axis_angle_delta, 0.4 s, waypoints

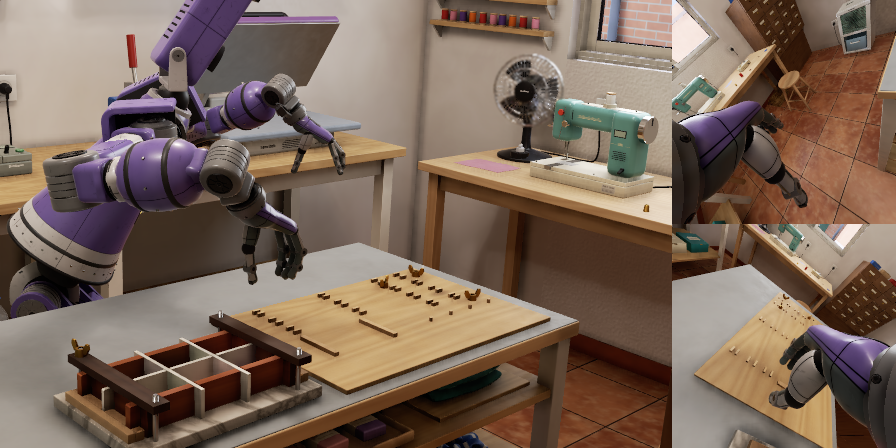R 294 -550 130, 0 0 -100, 80 60 0, 46, tips 15 16 125, 21 77 126, 4 77 125, -12 78 122. L 455 302 121, 0 0 -100, -100 0 0, 96, tips 15 12 123, 21 -106 124, 4 -106 125, -13 -107 122. Base. Camera 218 -2100 654, 12 96 -27, 99 -11 4

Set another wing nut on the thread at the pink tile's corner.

right position: 3.6 1.7 -0.5; rotation: 0.34 -0.49 -0.80 0.6; gripper: 4.8; thumb: 0.0 -0.1 0.0; index: 0.0 0.1 0.0; middle: 0.0 0.2 0.0; ring: 0.0 0.1 0.0
left position: 0.0 0.0 0.0; rotation: -0.17 -0.89 -0.42 0.2
base: 0.0 0.0 0.0
